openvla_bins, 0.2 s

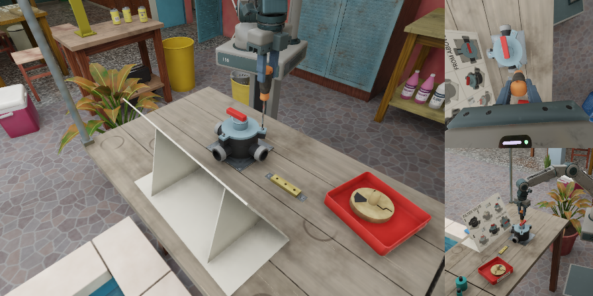R 118 -194 706, 3 76 65, 77 -43 47, 30. Camera 581, -3 -76 -65

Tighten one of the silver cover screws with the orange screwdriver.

128 121 121 126 74 80 47
